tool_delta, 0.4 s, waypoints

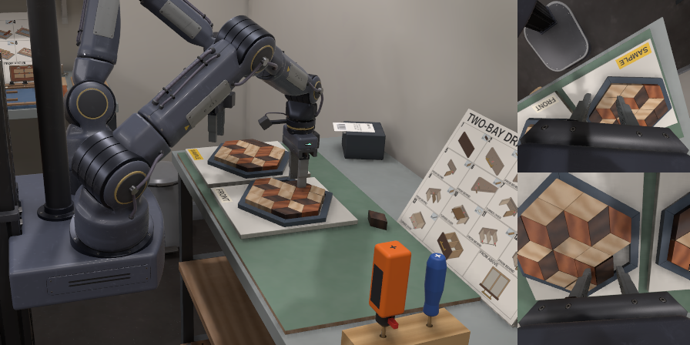R 110 648 1548, 0 100 0, -31 0 95, 46. L -93 594 1700, 0 100 0, 27 0 96, 46. Base. Camera 707, 1 38 92, 100 -3 0

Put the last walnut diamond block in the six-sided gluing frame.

R427389483500500555500 B500500500
